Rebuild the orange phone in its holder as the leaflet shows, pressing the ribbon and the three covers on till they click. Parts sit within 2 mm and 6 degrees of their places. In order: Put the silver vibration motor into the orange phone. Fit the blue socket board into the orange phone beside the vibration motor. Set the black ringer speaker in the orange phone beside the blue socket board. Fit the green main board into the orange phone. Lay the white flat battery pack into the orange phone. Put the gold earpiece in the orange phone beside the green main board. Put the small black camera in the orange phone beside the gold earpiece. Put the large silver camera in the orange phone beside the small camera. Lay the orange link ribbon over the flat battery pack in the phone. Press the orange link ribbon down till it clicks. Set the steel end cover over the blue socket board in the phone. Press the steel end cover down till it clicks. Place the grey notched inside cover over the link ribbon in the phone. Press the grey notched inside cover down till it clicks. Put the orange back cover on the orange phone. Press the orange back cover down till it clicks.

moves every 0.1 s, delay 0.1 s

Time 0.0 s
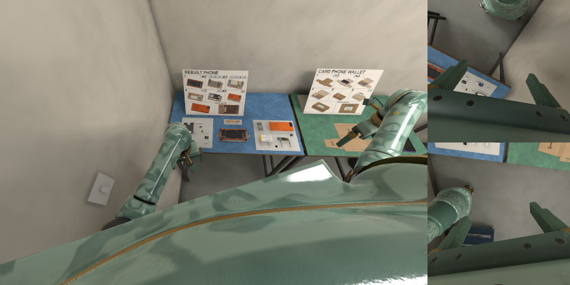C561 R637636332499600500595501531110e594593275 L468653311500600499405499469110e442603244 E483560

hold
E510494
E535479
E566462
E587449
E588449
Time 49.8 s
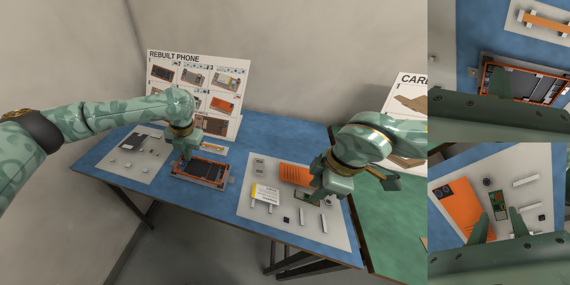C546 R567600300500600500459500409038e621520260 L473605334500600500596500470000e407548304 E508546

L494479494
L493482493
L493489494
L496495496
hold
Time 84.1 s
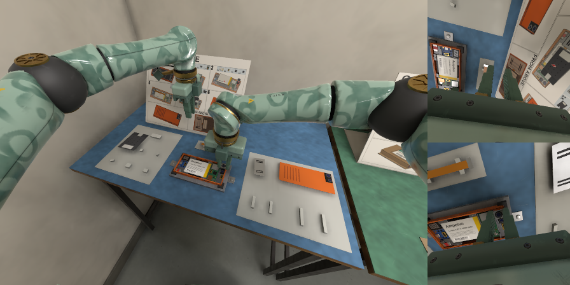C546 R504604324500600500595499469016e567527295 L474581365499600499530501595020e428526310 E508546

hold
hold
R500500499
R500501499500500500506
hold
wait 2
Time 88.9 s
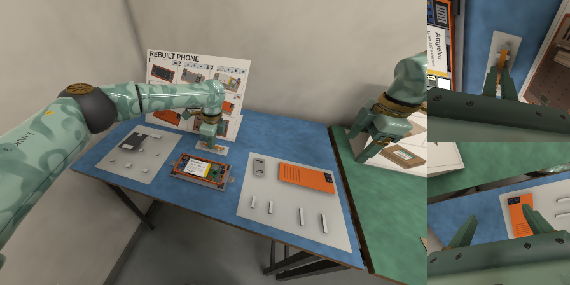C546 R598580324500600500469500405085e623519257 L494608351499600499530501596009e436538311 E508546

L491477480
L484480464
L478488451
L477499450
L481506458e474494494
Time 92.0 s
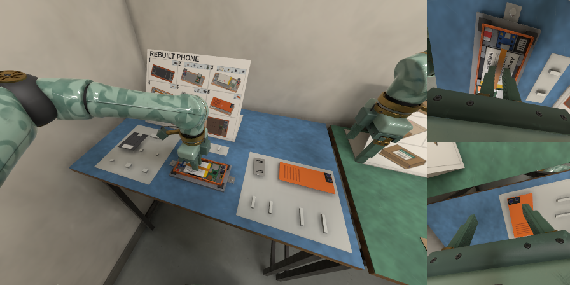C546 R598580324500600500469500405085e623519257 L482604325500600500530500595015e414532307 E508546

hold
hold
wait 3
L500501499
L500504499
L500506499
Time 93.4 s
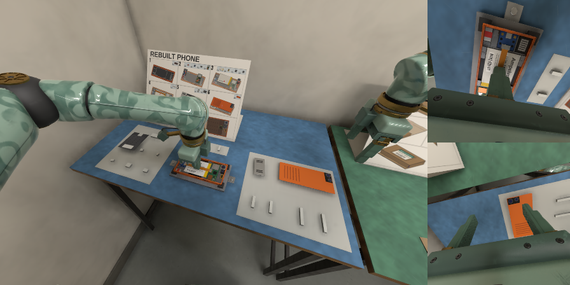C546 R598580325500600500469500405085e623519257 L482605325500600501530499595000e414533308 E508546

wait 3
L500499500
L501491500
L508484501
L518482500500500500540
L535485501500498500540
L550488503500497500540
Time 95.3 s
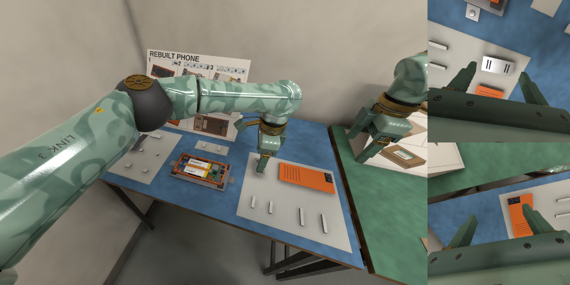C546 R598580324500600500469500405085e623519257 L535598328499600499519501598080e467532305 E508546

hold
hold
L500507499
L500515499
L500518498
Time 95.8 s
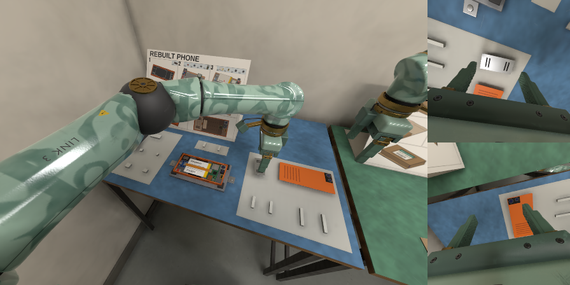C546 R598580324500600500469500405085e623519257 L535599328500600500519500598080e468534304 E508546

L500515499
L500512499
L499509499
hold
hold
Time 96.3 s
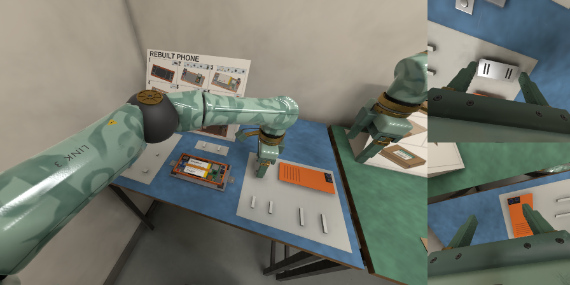C546 R598580324500600500469500405085e623519257 L536607328500600500519500598080e469538304 E508546

L500499500
L500500500500499500488
hold
hold
hold
L500497499500500500496
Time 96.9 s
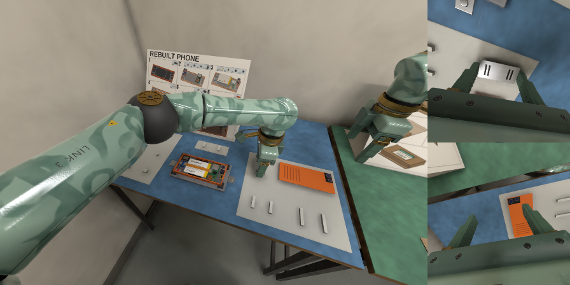C546 R598580324500600500469500405085e623519257 L535607328500600500518500598070e469539304 E508546

L500492499e500492500
L494486500
L483482500500501500500
L468482500500502500500
L454485500499502500500
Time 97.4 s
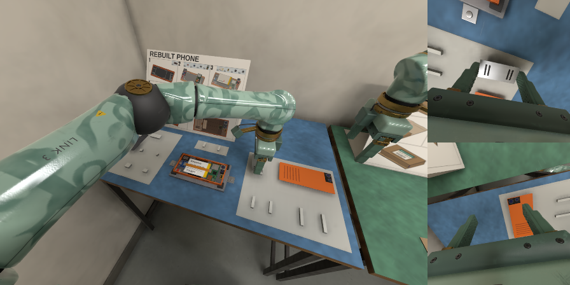C546 R598581324500600500469500405085e623519257 L531602328500600500519500598070e465534306 E508546

L445489500499503500500
L440492501499503500500
L440495501499503501500
L440497501499503501500e445493499
L441500500500503501500
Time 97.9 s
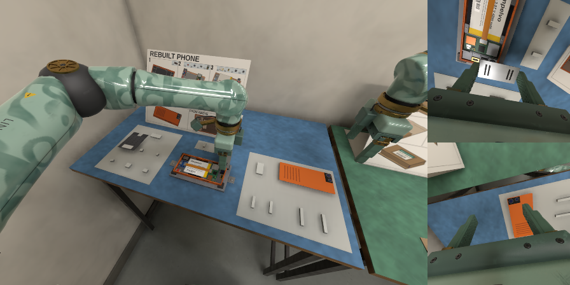C546 R598580324500600500469500405085e623519257 L503597328500600500524500597070e436529310 E508546

L441503500500503501500
L444505501499503501500
L452508501499502500500
L464510500500502500500
L477512499
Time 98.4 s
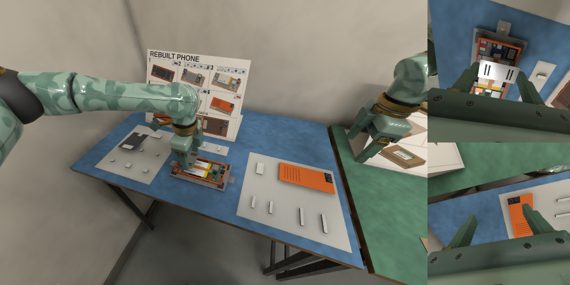C546 R598581324500600500469500405085e623519257 L475600329500600500529500596070e410529306 E508546

L488509500500501501500
L495505500
hold
hold
hold
hold
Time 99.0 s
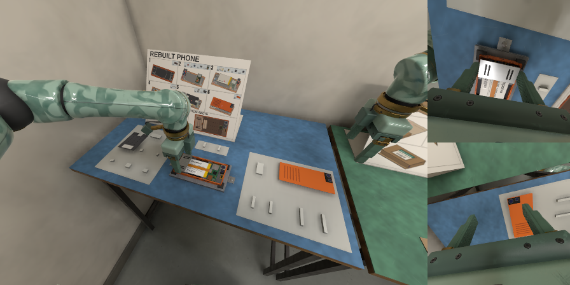C546 R598581324500600500469500405085e623519257 L471603329499600500530500595070e405532304 E508546

L499500500500499501500
hold
hold
L500500499
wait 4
L500500500501500500510
L500500500501500500506
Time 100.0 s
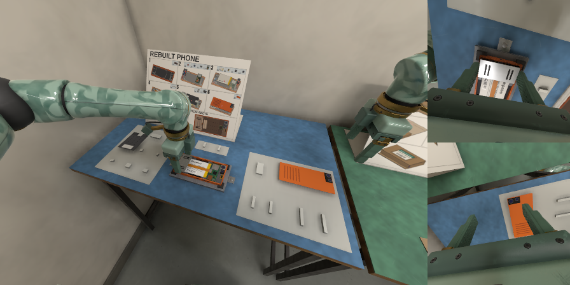C546 R598581324500600500469500405085e623519257 L470603329499600500529501596070e405532304 E508546

hold
hold
L499499499
L500498499
hold
hold
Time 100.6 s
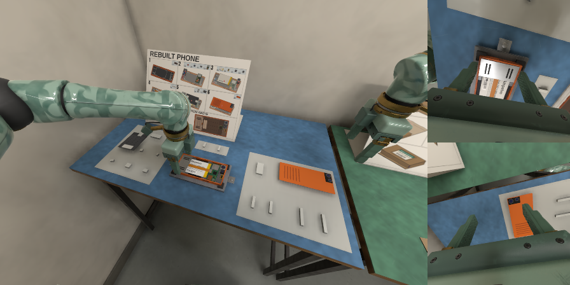C546 R598581324500600500469500405085e623519257 L470603329499600501529500596076e405532304 E508546

L499499500500500500460
L499499500500500500460
L500499500500500500460
L500500499500500500475
L500500499
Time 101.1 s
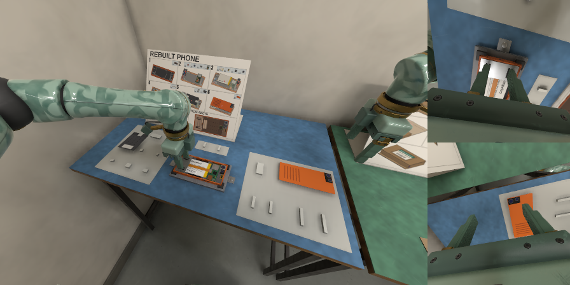C546 R598581324500600500469500405085e623519257 L470603329499600500529500596034e405532304 E508546

hold
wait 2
L500501500
L500503500
L500506499
L500507499
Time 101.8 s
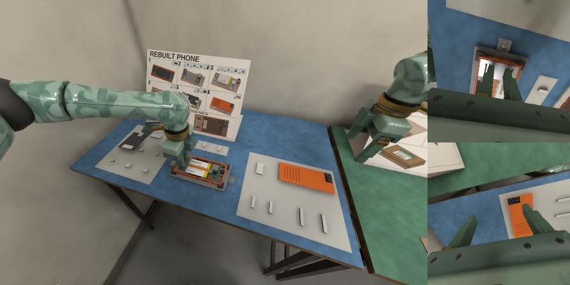C546 R598581324500600500469500405085e623519257 L470604329499600500529500596018e405532304 E508546

L500507499
L499509499
hold
hold
hold
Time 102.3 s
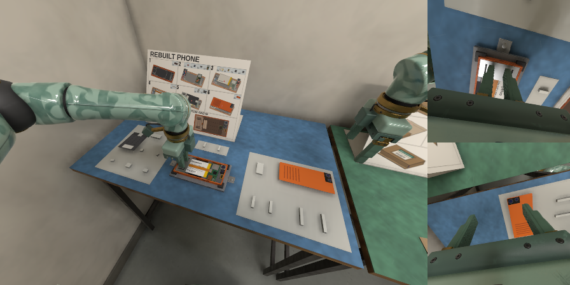C546 R598581325500600500469500405085e623519257 L470605329499600501529499596018e405533304 E508546

L500509499
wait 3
L499499499
L499491500499499500500
L494485503500497500500
L487484506500494501540
L475487513500482501540
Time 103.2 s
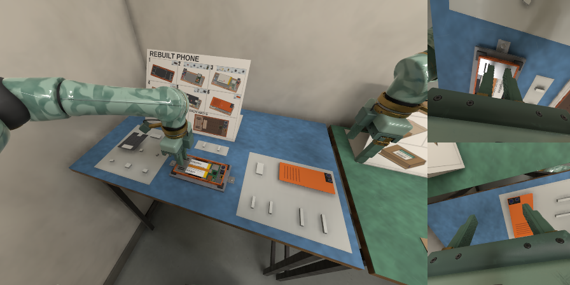C546 R598580324500600500469500405085e623519257 L469601329499600500527500596024e404531303 E508546

L465490521500470502540
L458492524500464502522
L458494523500464503500
L458496523500464503500
L458497523500464503500
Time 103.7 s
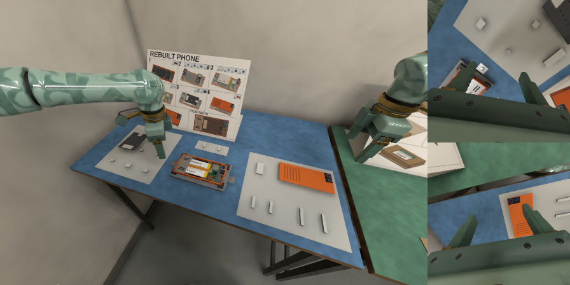C546 R598580324500600500469500405085e623519257 L450597340495600498472500596080e396526299 E508546

L458498523499464502500
L458499524499463502500
L458501524499463502500
L460502523499464502500
L464503520499468502500
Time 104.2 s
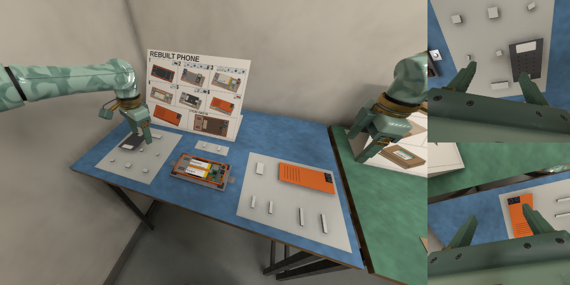C546 R598581324500600500469500405085e623519257 L427596352495600493418500558080e392526296 E508546

L470503517499474501500
L478504512500482501500
L486505507500490501500
L494503503500496501500
L498501501500499500500
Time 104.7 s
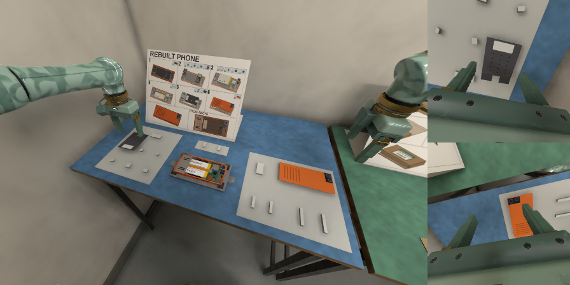C546 R598581324500600500469500405085e623519257 L415599359497599489403500525080e394528298 E508546

hold
hold
L500508498e501500501
L500516497
L499518497
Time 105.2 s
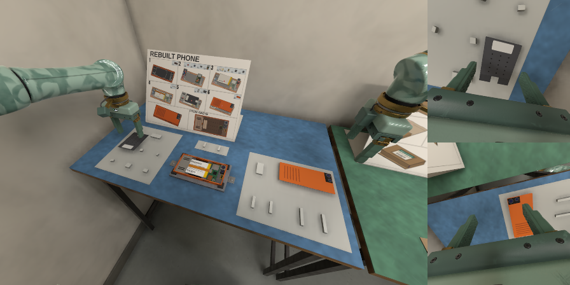C546 R598581324500600500469500405085e623519257 L415601359497599489403500525080e394528298 E508546

L499516498
L499512498
L500509498
L500505498
L499502499500500500488
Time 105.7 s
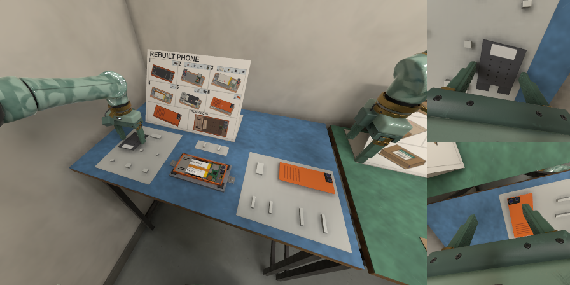C546 R598581324500600500469500405085e623519257 L415608358497599489403500525080e394532298 E508546

hold
L500499500
L501499499500500500496
L500498499
L500494500
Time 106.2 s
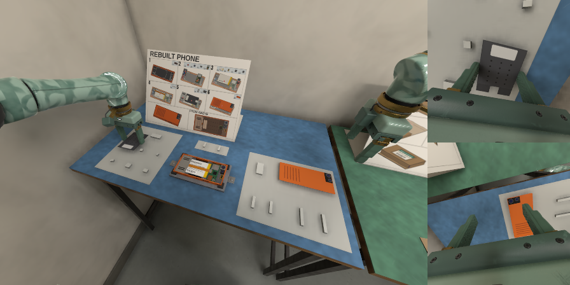C546 R598581324500600500469500405085e623519257 L415608358497599489403500525070e394532298 E508546

L501489499500501500500
L511485494501505500500
L522482488501511500500
L537484481501522500500
L547487476501531499500
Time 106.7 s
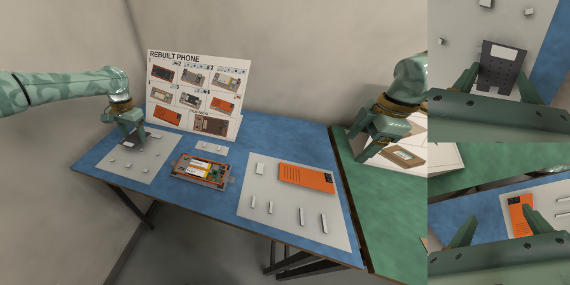C546 R598581324500600500469500405085e623519257 L421602355496600491407499536070e393529297 E508546

L553491474501535498500e506491503
L554493473501535498500
L554496472501535498500
L554497473501535498500
L555498473500536497500
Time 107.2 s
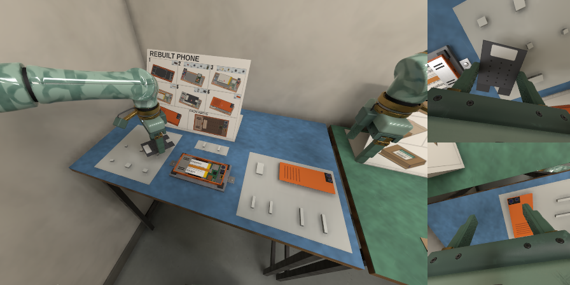C546 R598580324500600500469500405085e623519257 L448598342494600497446499584070e396524298 E508546

L555500473500536497500
L555503472500535497500
L554504473500534497500
L548506476500531498500
L540508480500526498500
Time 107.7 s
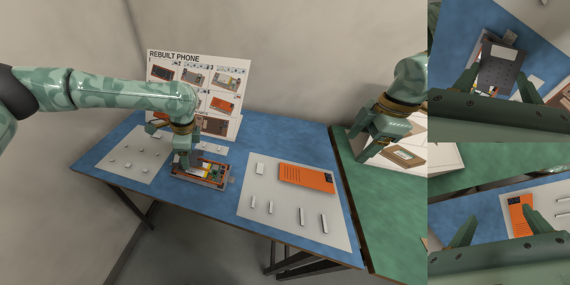C546 R598580324500600500469500405085e623519257 L477599328498600500506500600070e410527305 E508546

L526510486499518498500
L515510491499511499500
L507506496500505499500
hold
hold
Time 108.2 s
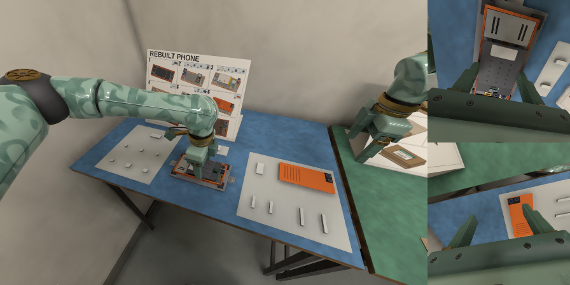C546 R598580324500600500469500405085e623519257 L488603323499600500530500595070e419532309 E508546

hold
L499500500
L499501500
L499501499500499501500
L499500499
hold
L499500500
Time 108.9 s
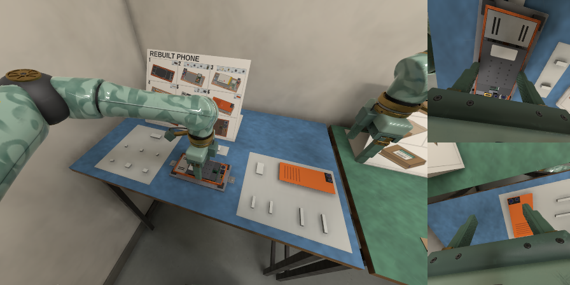C546 R598580324500600500469500405085e623519257 L487604323499600500529500596070e419532309 E508546

hold
hold
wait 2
L500499499501501500510
L500499499501501500506
hold
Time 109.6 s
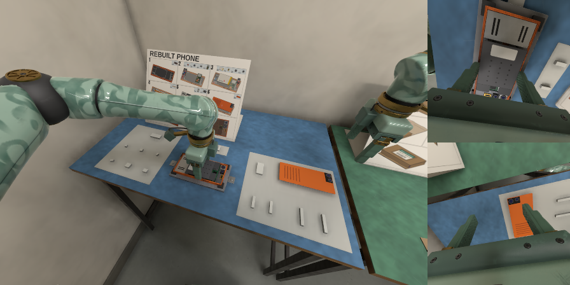C546 R598580324500600500469500405085e623519257 L487604323499600500530500596080e419532309 E508546

hold
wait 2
L500498500
hold
hold
L500500499500500500460
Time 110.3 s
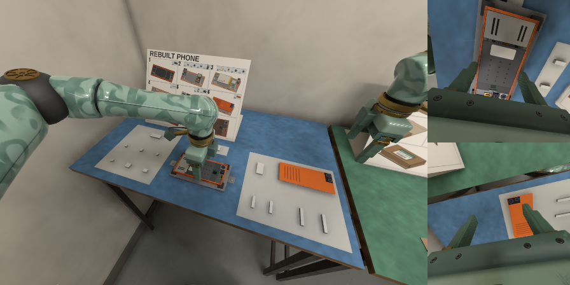C546 R598580324500600500469500405085e623519257 L487603323499600501530500595076e419531309 E508546

L500500499500500500460
L500500499500500500469
hold
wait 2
L500501500
L500504500
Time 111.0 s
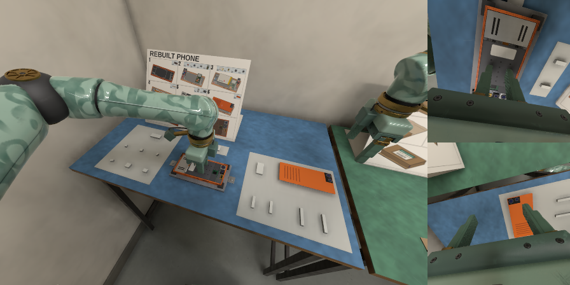C546 R598580324500600500469500405085e623519257 L487603323499600501530500595024e419532309 E508546

L499506499
L499506499
L499509499
L499510499
L499511499
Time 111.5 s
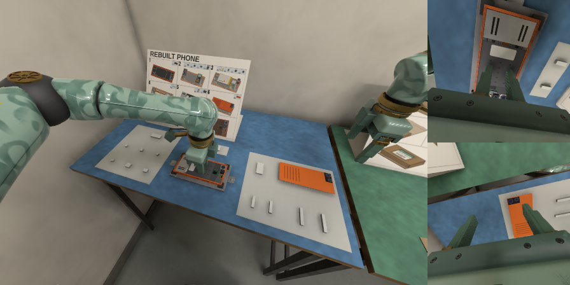C546 R598580325500600500469500405085e623519257 L487604324499600501530499595024e419533309 E508546

L499511499
hold
L499512499
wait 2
R490505499 L499501499
R478512495 L498491499
R463520490 L493482501
R454525486 L486475504500500499540
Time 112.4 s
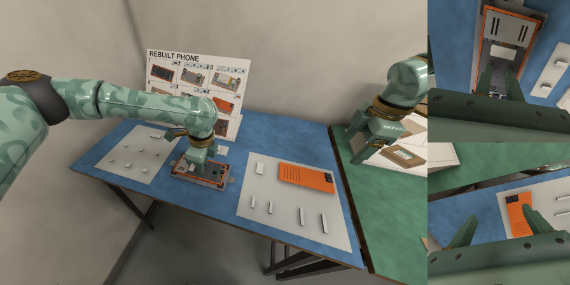C546 R593583323500600499469500405085e622520257 L487603323499600500530500595024e418532308 E508546

R455527486 L470474509500500499540
R462525490 L456474514500500500528
R473520493 L447475517
R483516495 L445477516499500500500
R493508497 L444481517
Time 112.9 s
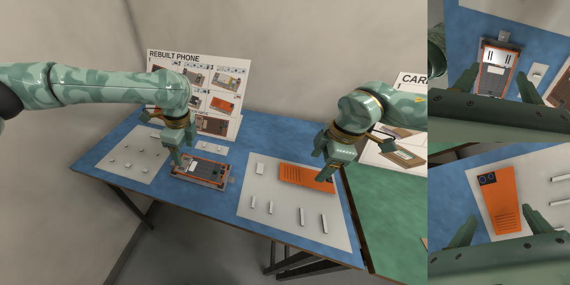C546 R574596318501600499469500405085e619525264 L470590329500600501530499595070e403525302 E508546

L444484517
L449487515
L457491513
R500500500 L469495510
L479499507
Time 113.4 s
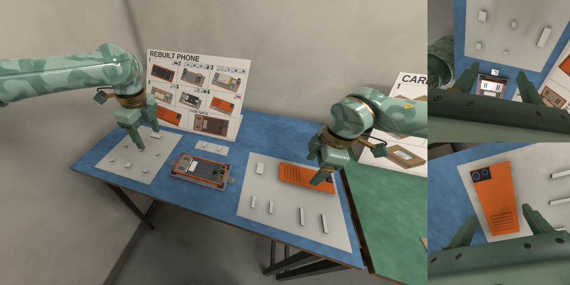C546 R572598317500600500469500405085e619526265 L443583337500600500530500595070e386525291 E508546

L489500503
hold
hold
hold
R499508499
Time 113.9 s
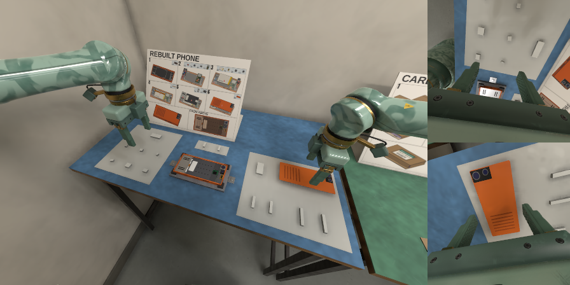C546 R572598317500600500469500405085e619526265 L437582338500600500530500595070e384525289 E508546

R499516499
R499519499
R499516500
R499512500
R500509499
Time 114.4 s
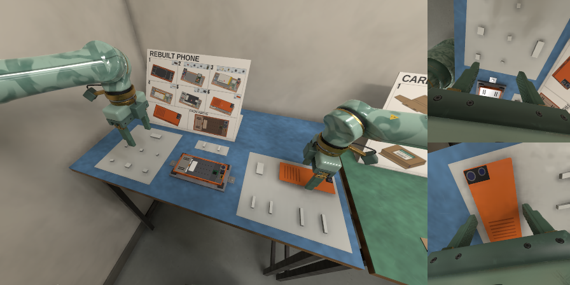C546 R571605317500600499469500405085e618529266 L437583338499600500530500595070e384525289 E508546

R500505499
R500502499500500500487
hold
L500500500
hold
R500499500500500500497
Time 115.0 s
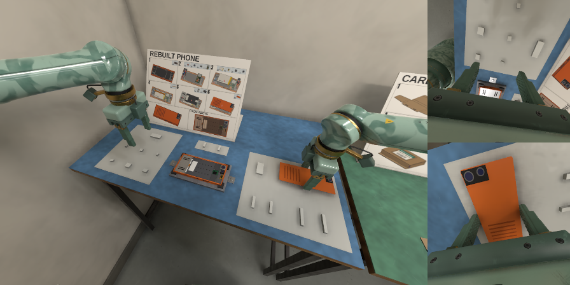C546 R571607317500600499469500405074e618531266 L437583339499600500530500595070e384525289 E508546

R500494500
R498489500
R487484501
R473483501e487489514
R456484503
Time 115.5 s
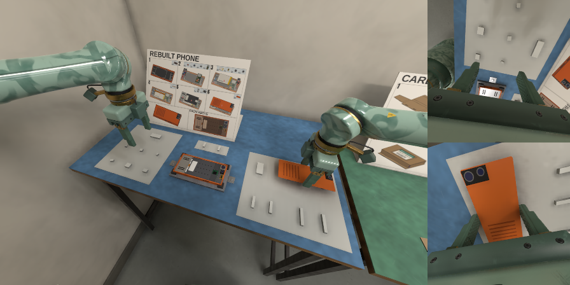C546 R568603317500600499469500405074e617529267 L437583339499600500530500595070e384526290 E508546

R443488505
R436491505
R436494505
R435496505
R436497505
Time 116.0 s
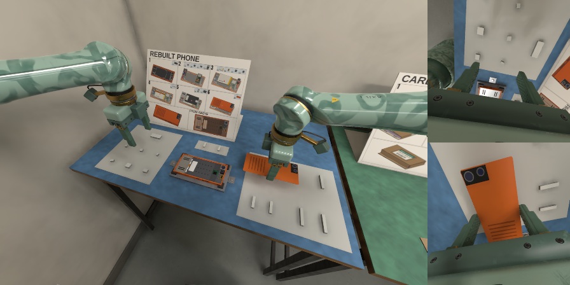C546 R538598320501600499469499405074e600526282 L437583339499600500530500595070e384526290 E508546

R436499505501500501500
R435501505
R435503505
R438504505
R444506504
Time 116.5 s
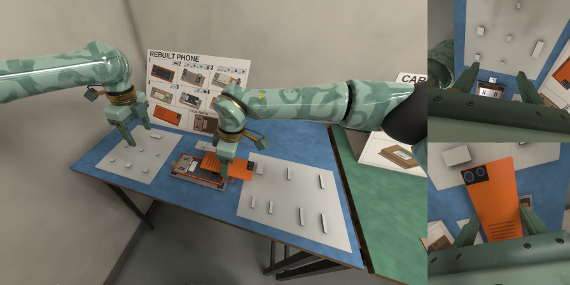C546 R504598322501600499469500405074e572528294 L437583339499600500530500595070e384526290 E508546

R454508504
R468510503
R481511502
R493507502
hold
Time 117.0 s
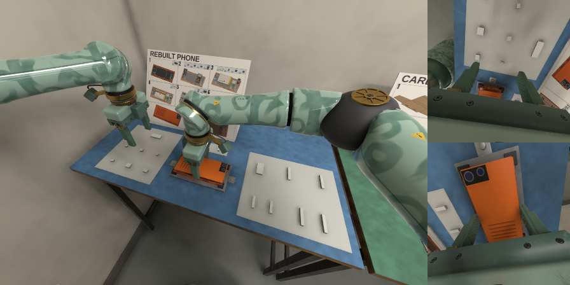C546 R485603323501600500469500405074e551533296 L437583339499600500530500595070e384526290 E508546

hold
hold
R500500499
R500501499
R500501499
hold
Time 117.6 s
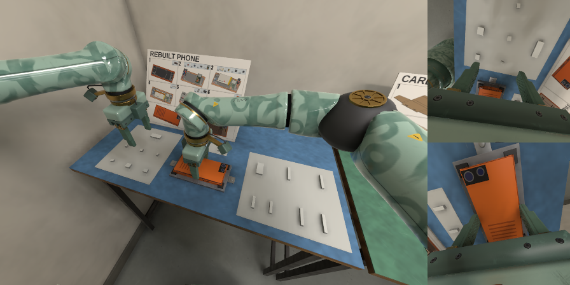C546 R486604323500600500469500405074e551534296 L437583339499600500530500595070e384526290 E508546

hold
R500500499
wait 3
R500499500500500500506
hold
hold
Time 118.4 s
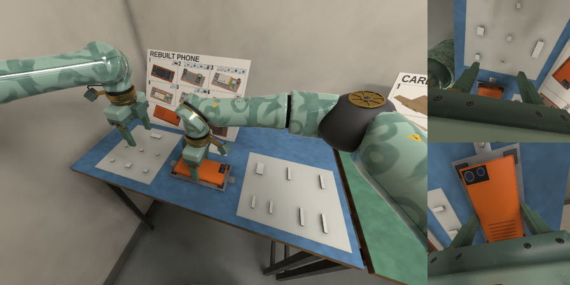C546 R485604323500600500469500405080e551534296 L437583339499600500530500595070e384526290 E508546

hold
hold
R500497499
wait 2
R501499500
R501499500500500500460
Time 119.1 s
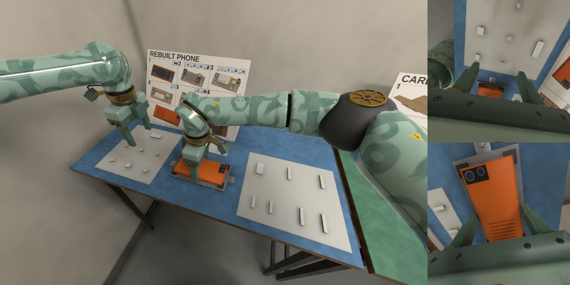C546 R485603323500600500469500405080e551533296 L437583339499600500530500595070e384526290 E508546

R500499500500500500460
R500500499500500500460
R500500499500500500484
hold
hold
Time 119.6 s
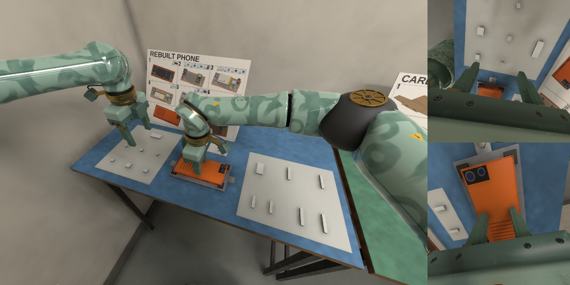C546 R486603323500600500469500405040e551533296 L437583339499600500530500595070e384526290 E508546

hold
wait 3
R500501499
R500504499
R500506500
R500507500
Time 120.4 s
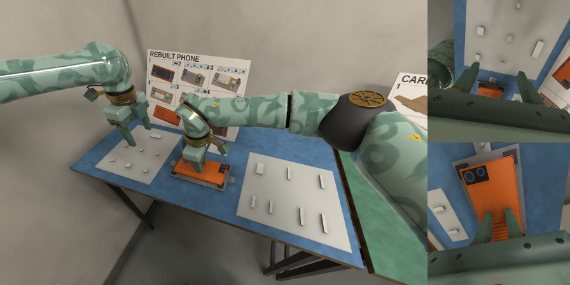C546 R485604323500600500469500405024e551534296 L437583339499600500530500595070e384526290 E508546

R500509500
R500510500
R500510500
R500511500
R500512500
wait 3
R500501500
R501491500
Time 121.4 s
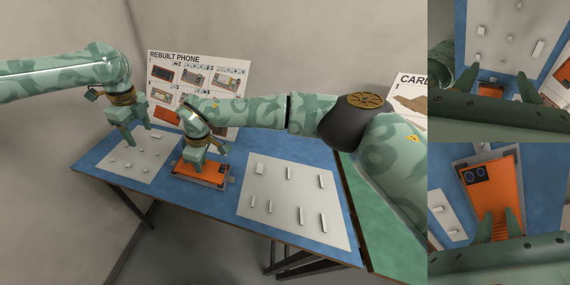C546 R485604324500600500469500405024e550534296 L437583339499600500530500595070e384526290 E508546

R504482499
R510477496501500500540
R523474492500500500540
R535473489500500500540
R543474487
